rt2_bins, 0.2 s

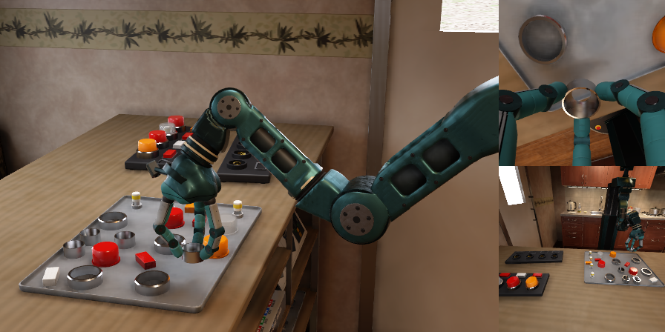R 578 -123 920, 0 0 -100, -91 -40 0, 34, tips 0 -26 152, 22 13 153, -22 13 153. Base. Camera 422 909 1405, 6 -95 -31, -100 -6 -1

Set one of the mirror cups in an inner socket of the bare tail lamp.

0 128 128 128 128 128 128 221 128 128 128 128 128 128 128 128 128 128 128 126
